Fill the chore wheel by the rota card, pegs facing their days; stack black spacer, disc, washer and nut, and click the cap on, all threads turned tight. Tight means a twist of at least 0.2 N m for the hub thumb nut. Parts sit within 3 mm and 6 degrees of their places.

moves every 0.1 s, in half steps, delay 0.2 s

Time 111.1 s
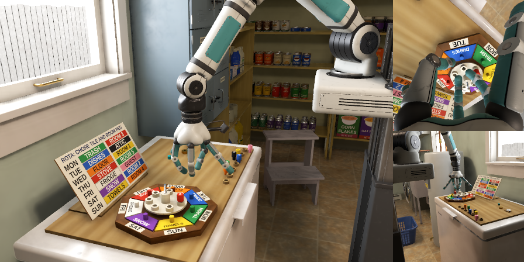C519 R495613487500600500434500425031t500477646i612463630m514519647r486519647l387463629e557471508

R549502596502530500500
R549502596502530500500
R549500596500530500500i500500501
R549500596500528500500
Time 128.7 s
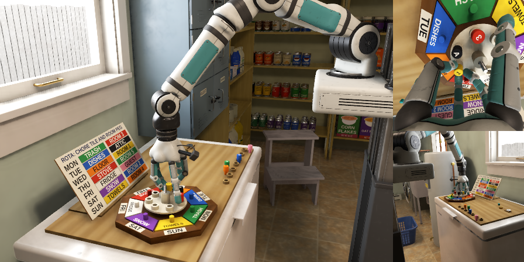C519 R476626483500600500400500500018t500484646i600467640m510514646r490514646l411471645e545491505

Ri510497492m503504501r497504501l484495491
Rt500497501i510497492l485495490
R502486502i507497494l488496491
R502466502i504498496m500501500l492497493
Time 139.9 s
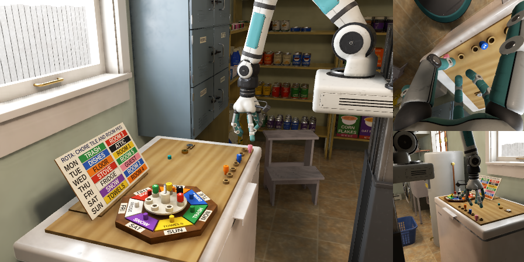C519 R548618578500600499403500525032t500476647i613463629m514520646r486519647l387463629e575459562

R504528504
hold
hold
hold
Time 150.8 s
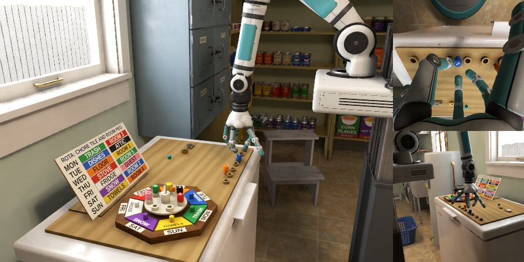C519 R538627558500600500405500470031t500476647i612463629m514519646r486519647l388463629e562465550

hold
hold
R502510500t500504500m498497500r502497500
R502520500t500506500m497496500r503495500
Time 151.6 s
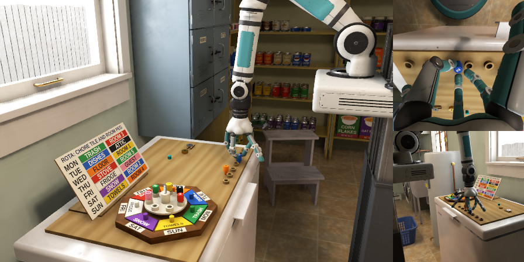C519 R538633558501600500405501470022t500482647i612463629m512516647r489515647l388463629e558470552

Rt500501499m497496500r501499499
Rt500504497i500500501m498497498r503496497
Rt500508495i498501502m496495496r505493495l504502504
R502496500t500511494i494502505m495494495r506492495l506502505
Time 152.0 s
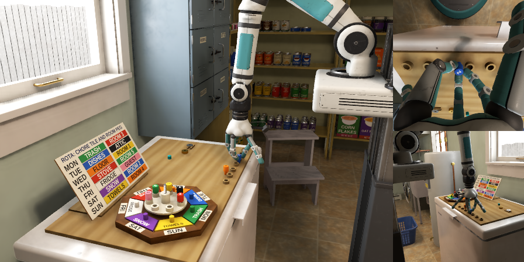C519 R538634559500600500405500470016t500484648i612463629m510513648r491513648l388463629e557471552

R502478500t500509495i494502505m496495496r505493496l506502505
R498458496t500508496i494502505l506502505
R481446474t500508496i494502505l506502505
R466444448i494502505l506502505
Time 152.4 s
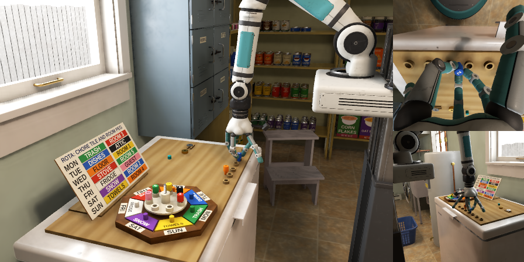C519 R538631558500600500404500470015t500486646i608465633m510513646r491512647l393465634e558470552

R450452428500502500500t500509496i494502504l506502504
R443466419t500509495i494502504m495494496r505492495l506502504
R441476417498502500500t500510495i494502504m495493496r506491495l505502503
R439478417498502500500t500511494i493502504m494492495r506491494l506502503
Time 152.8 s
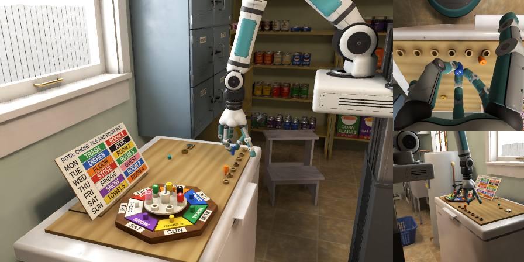C519 R529621546500600501404500471015t500486647i601467639m510513646r491513647l400468639e563462542

R441480417498502500500i493502504
R441482415l505501503
R441482415500504502500i495502502l505502502
R441480417
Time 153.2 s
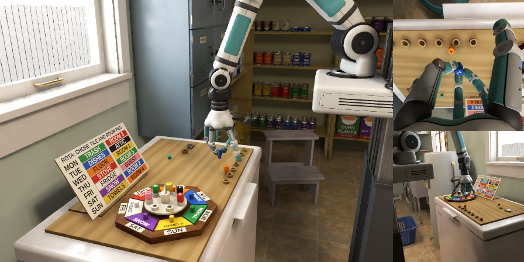C519 R516617528501600500404501473014t500486647i593470643m510513646r491512647l406470643e561462530

R441480417498502500500
R441480417498502500500
R439482417
R439480417498504502500
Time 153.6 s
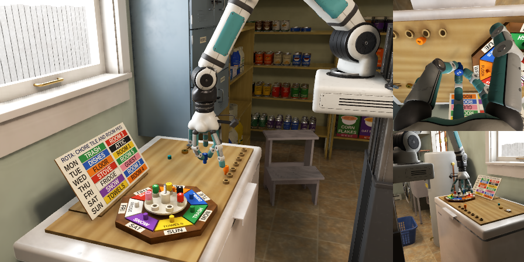C519 R502613509501600501403501475014t500486647i589471645m510513646r491512647l411471645e559465520

R441480417
R441480417500502500500
R441482417500502500500
R441484417
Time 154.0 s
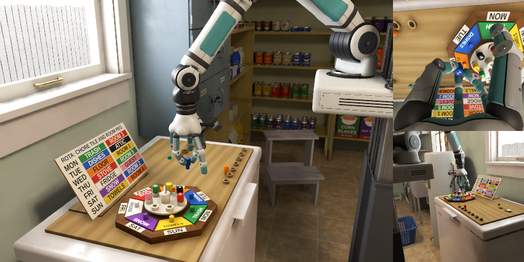C519 R489609490501600500403501477014t500486647i589471645m510513646r491512647l411471645e556471511

R441492417498504502500
R443504419
R450532428
R460556443
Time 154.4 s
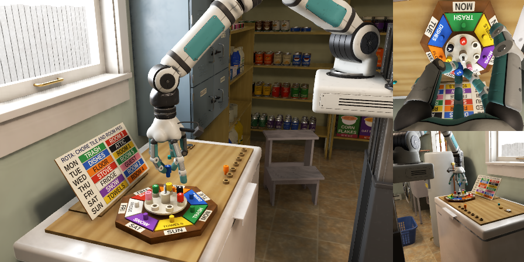C519 R475607472501600500402501479014t500486647i589471645m510513646r491512647l411471645e552481503

R478562467
R493550489
R502526500
R502506502
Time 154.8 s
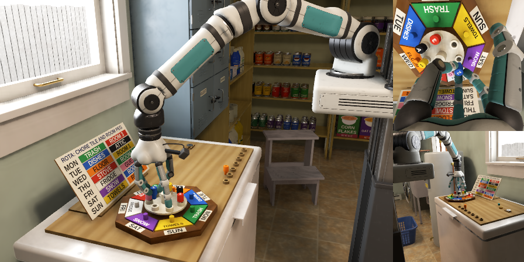C519 R467618461501600500402501480014t500486647i589471645m510513646r491512647l411471645e546498496

hold
hold
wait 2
R506496503
hold
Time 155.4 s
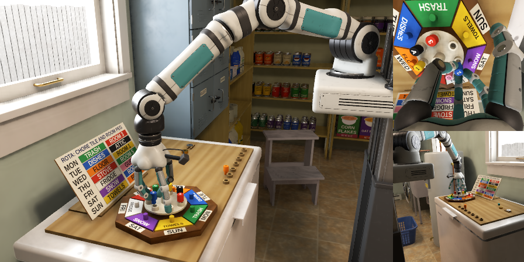C519 R467621461500600500402500479014t500486647i589471645m510513646r491512647l411471645e545501496

hold
hold
R502500500
R504504500
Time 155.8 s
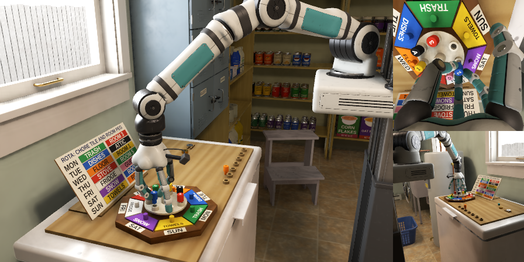C519 R467621461500600500402500479014t500486647i589471645m510513646r491512647l411471645e545501496

R504508502
R504510502
R504510502
R504508502
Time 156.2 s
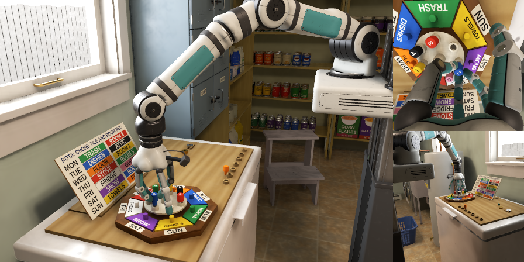C519 R467622461500600500402500479014t500486647i589471645m510513646r491512647l411471645e545501495

R502508502
R500508502
R502506502
hold
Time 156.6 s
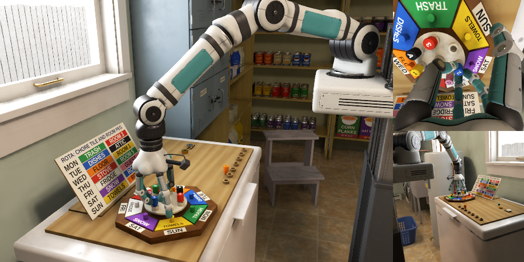C519 R467625461500600500402500479014t500486647i589471645m510513646r491512647l411471645e544503495

hold
hold
Rt500508495m495495496r504494496
Rt500503499m498498499r501498499
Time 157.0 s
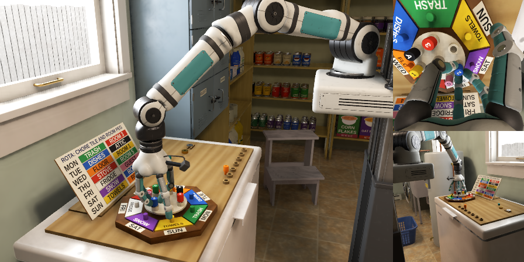C519 R467626461500600500402500479014t500486647i589471645m510513646r491512647l411471645e544504495

Rt500499500m501500500r500501500
Rm501500500
Rt500499500m501501500r500501500
Rr499501500
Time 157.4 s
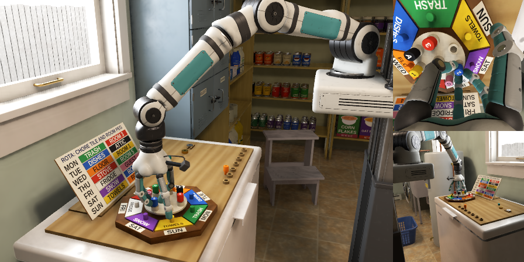C519 R467626461500600500402500479017t500484647i589471645m510514647r491513647l411471645e544504495

Rt500497500i502499499m502503500r498503500l498499499
Rt500492499i509497495m504506499r496505499l491497496
Ri513496493m504506500l485495491
Rt500495500i517495490m502503500
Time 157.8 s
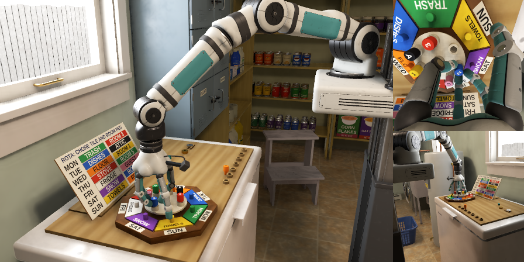C519 R467626461500600500402500479021t500482647i590471644m512515646r490515647l410471644e544504495

R502494500i512496492l488496491
R502478500i510496492l491497494
R504458502500502500500i507498494l494498495
R513440514l495498496
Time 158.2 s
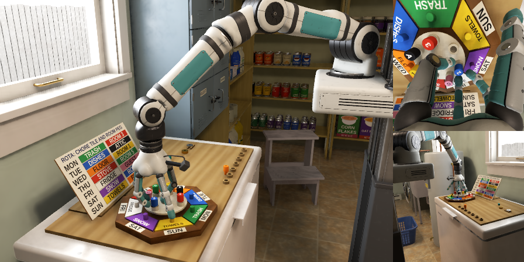C519 R467625461500600500402500479031t500476647i606466635m515519646r487519646l395466635e544504495

R523430529500502500500i503499497
R540442551500506500500l496499496
R556464571500512500500
R563484582500514500500l496499496
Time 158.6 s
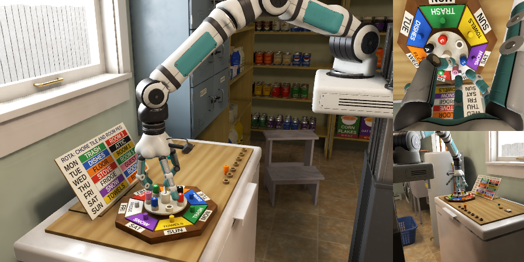C519 R470613465500600500402500481031t500476647i612464630m514519646r487519646l390464632e547493498

R565494582500516500500
R565502582502516498500
R567506582502516498500
R567508582500516500500
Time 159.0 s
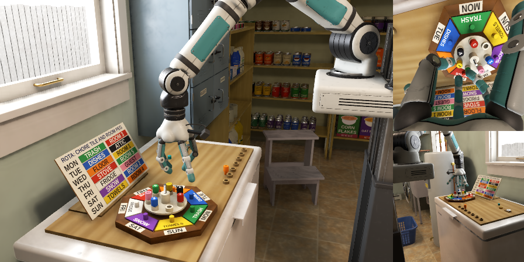C519 R484610483500600500400500492031t500476647i613463629m514519646r487519646l390465632e553477505

R565506582500516500500
R565506582500516498500
R565508582500516498500
R565508582502516500500
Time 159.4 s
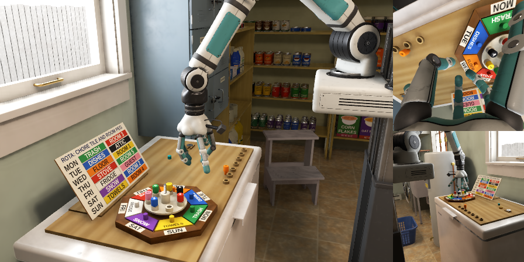C519 R498612500500600500400500504031t500476647i613463629m514519646r487519646l389464631e557468514

R565508580502514500500
R565514580500514500500
R563522580500516500500
R558536573500514500500
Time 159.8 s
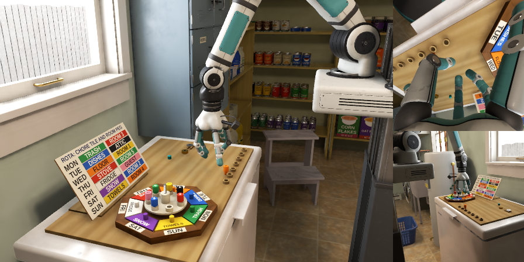C519 R511614518500600500401500516031t500476647i613463629m514519646r487519646l389464631e561463522

R551550562502508498500
R532554538502504498500
R514546516
R506526505
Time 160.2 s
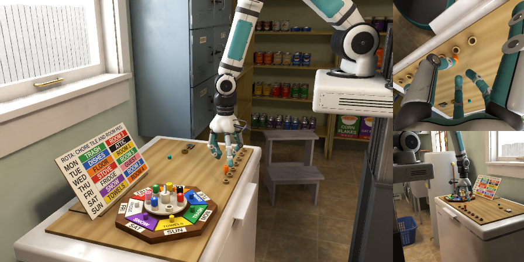C519 R523623532501600500403501524031t500476647i613463629m514519646r487519646l389464631e559464531

hold
hold
hold
R502510500t500502500r500499501l498499498
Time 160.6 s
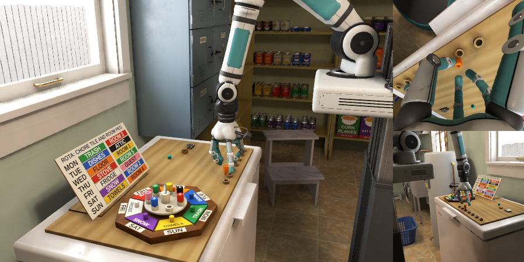C519 R523628533501600500403501524031t500476647i613463629m514519646r487519646l389464631e555469532

R502522500t500505500m497497501r502497501
R502526500t500505500m497497500r502496500
R502522502t500505500m497496500r503495500
R504514502t500505500m497495500r504495500
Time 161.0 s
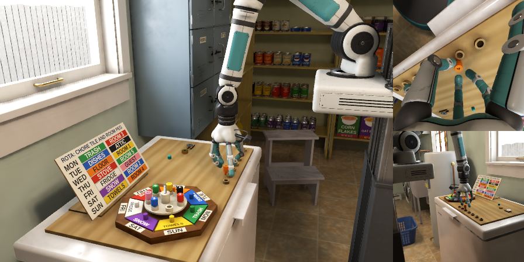C519 R523632533501600500403501524028t500479647i613463629m514518647r487518647l389464631e554471532

Rt500505500m497496500r503496500l498499498
Rt500505500m497496500r504495500
Rt500501499m496495499r501498499
Rt500504497i499500501m497497497r503496497l499500499
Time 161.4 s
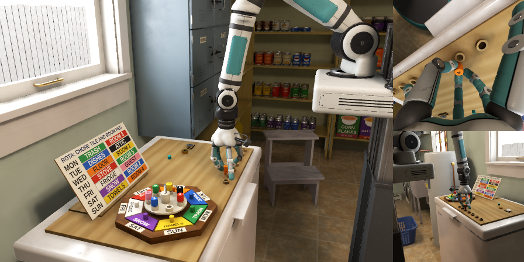C519 R523634533501600500403501524017t500484647i613463629m510514647r490513647l389464631e551474532

R502496500t500509495i496501504m496494496r505493495l502501502
R502478500t500513493i494502505m495493494r507492494l506502505
R499456494i494502505l508502506
R483442472t500511494i494502505l507502506
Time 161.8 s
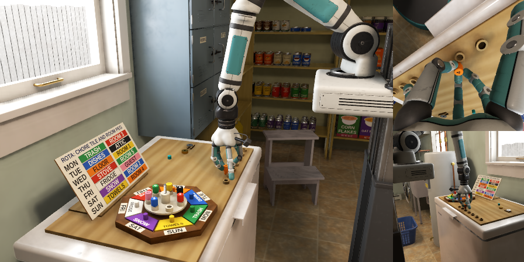C519 R523634533501600500403501524014t500485647i611464631m509513647r491512647l390464631e552473532

R468440446i494502505m494492495l506502505
R456448427i494502505l506502504
R451460416i494502504
R447468413i494502504l502501502
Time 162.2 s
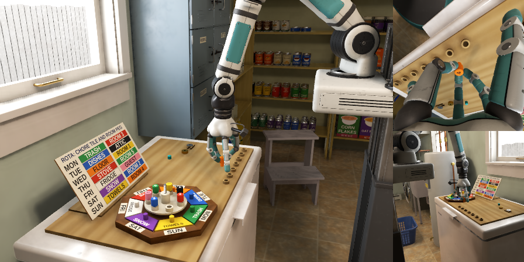C519 R518622525500600501403500524014t500486646i604466637m510513646r492512647l397466638e558466528

R445472413i494502504l504502503
R448474412i494502504r505491495l505502503
R448474412l502501501
R446474411
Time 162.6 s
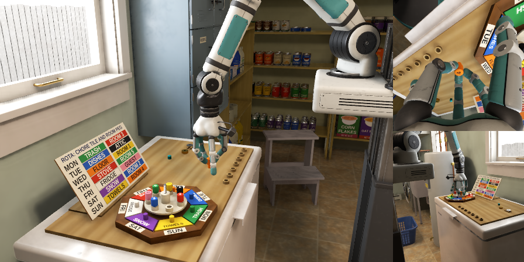C519 R506615506501600501403501524014t500486646i597468641m510513646r492512647l402468641e559466518

R446474411i499500500m495492496r506492495l501500500
R447474413
R447476413l504501502
R446484411i498501501l504501502
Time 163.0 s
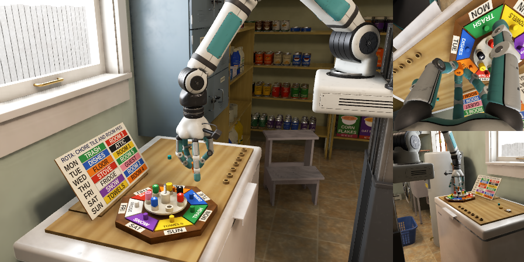C519 R494610486501600501403501524014t500486646i593470644m510513646r491512647l405469643e558470508

R448496412
R455524420
R463550437i498501501l502501501
R478560463
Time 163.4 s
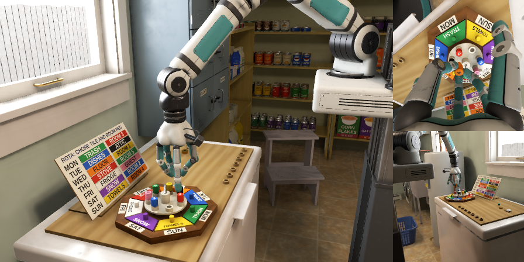C519 R482608467501600501403501524014t500486646i592470644m510513647r491512647l409470644e554479500

R493550487
R502528500
hold
hold
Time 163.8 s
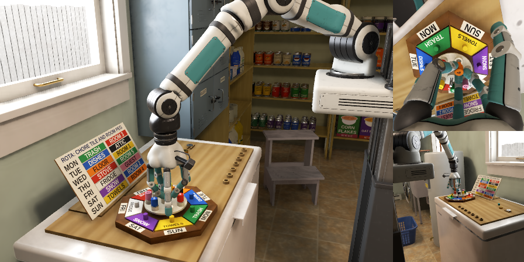C519 R478620459501600501403501524014t500486646i590471645m510513647r491512647l410471645e549492494

hold
hold
R502502502
R502508502
R504510502
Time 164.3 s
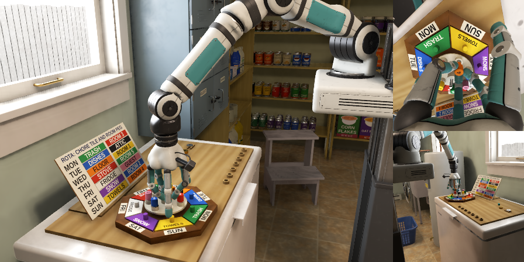C519 R478621460501600500403501524014t500486646i590471645m510513647r491512647l410471645e549493494

R504508502
R504508502
R502508500
R502508500
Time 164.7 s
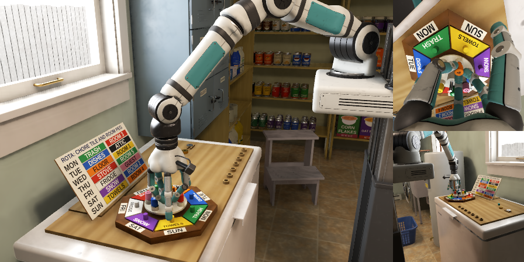C519 R478623460501600500403501524014t500486646i590471645m510513647r491512647l410471645e548494494

R504508500
R504504502
hold
hold
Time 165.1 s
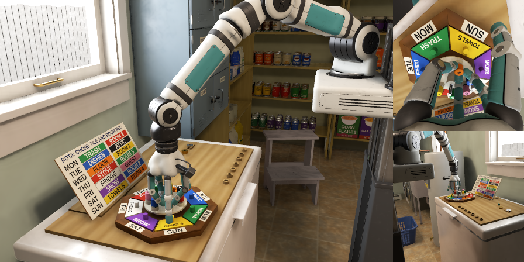C519 R478625460501600500403501524014t500486646i590471645m510513647r491512647l410471645e548496493

hold
Rt500507496i499500500m496494496r503494496
Rt500502499m499498499r501498499
Rt500499500i501500500m500501500r500501500
Ri501500500m501501500r500501500
